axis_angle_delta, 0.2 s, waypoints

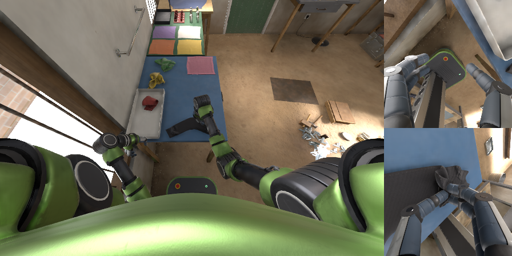R 503 -109 799, -22 -50 -84, -34 -77 54, 0, tips 0 -8 142, 12 7 145, -12 6 145. L 330 312 842, 0 0 -100, 71 -71 0, 65, tips 0 42 146, 12 -41 147, -12 -41 147. Base. Head 0 63. Camera 96 1 1575, 45 0 -89, 0 -100 0

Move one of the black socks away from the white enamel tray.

right position: 0.3 0.7 -1.1; rotation: -0.93 0.38 0.00 5.4; gripper: 0.1; thumb: 0.0 0.1 -0.1; index: 0.0 -0.2 -0.1; middle: 0.0 -0.2 -0.1
left position: 0.0 0.0 0.0; gripper: 6.6; thumb: 0.0 0.0 0.0; index: 0.0 0.0 0.0; middle: 0.0 0.0 0.0
base: 0.0 0.0 0.0
head: 0.1 0.0
